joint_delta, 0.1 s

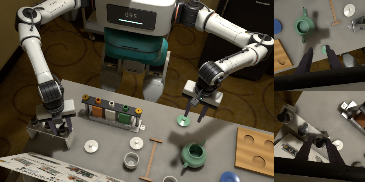R joints 103 22 -113 65 -71 80 13, 580 -168 107, 0 0 -100, -44 90 0, 45. L joints 99 62 -86 104 97 -101 -151, 440 320 182, 0 0 -100, -24 -97 0, 42. Torso joints 329. Base. Camera 1049 179 1110, -58 -8 -81, -21 98 5

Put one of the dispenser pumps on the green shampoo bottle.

R497501499502498495501460 B500500500
